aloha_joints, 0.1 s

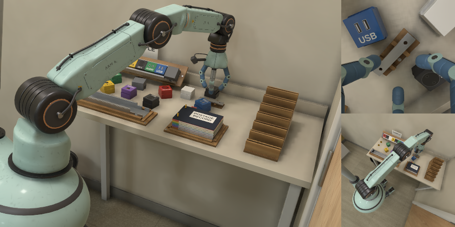R joints 1 51 40 -1 79 -31, 649 -12 68, -3 -2 -100, 86 52 -3, 53, tips 0 -35 147, 30 17 146, -30 17 147. Torso joints 190. Base. Camera -449 -803 698, 64 59 -49, 70 -71 7
[0.010, 0.898, 0.705, -0.019, 1.382, -0.549, 0.38, 0.000, -0.035, 0.147, 0.030, 0.017, 0.146, -0.030, 0.017, 0.147, 0.190, 0.000, 0.000, 0.000]

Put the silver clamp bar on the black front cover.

[0.011, 0.911, 0.695, -0.018, 1.380, -0.533, 0.38, 0.000, -0.035, 0.146, 0.030, 0.017, 0.146, -0.030, 0.018, 0.146, 0.190, 0.000, 0.000, 0.000]
